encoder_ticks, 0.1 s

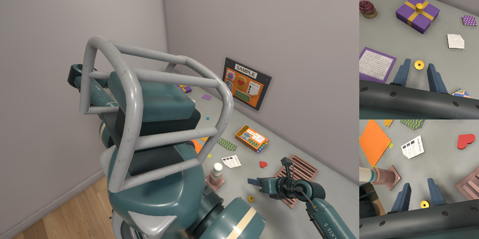R joints 72 74 -88 126 -75 50 -13, 350 -164 72, 3 63 -77, 82 -46 -35, 36. L joints 21 106 -55 117 -145 22 70, 413 504 52, 68 11 -73, 14 -99 -2, 36. Torso joints 339. Base. Camera -54 -208 774, 42 53 -73, 75 -66 -4
2872,2888,1050,3484,1193,2621,1902,36,2282,3254,1422,3376,402,2296,2841,36,339,0,0,2048

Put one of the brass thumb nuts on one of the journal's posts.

2849,2929,1052,3501,1202,2614,1764,36,2281,3254,1423,3376,403,2297,2840,36,339,0,0,2048
